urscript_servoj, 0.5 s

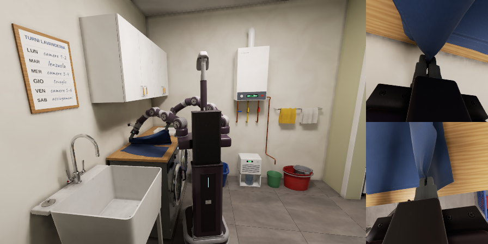R joints -56 45 8 66 14 39 -31, 373 330 1070, 10 42 -90, 97 -23 0, 3. L joints 50 69 -3 58 -29 25 -128, 460 734 972, 19 55 -81, -97 22 -8, 8. Torso joints 768. Base. Camera -1351 254 1484, 98 -6 -19, -7 -100 -3
servoj([-0.9699, 0.7771, 0.1445, 1.1472, 0.2529, 0.6720, -0.5405]) # right
rq_move(247) # right
servoj([0.8693, 1.2107, -0.0600, 1.0185, -0.5106, 0.4323, -2.2328]) # left
rq_move(233) # left
set_torso([0.768])
set_base([0.000, 0.000, 0.0000])

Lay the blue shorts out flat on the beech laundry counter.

servoj([-0.9656, 0.7803, 0.1428, 1.1429, 0.2558, 0.6763, -0.5447]) # right
servoj([0.8659, 1.2152, -0.0614, 1.0124, -0.5128, 0.4369, -2.2301]) # left
rq_move(243) # left
set_base([-0.130, 0.053, -0.0721])
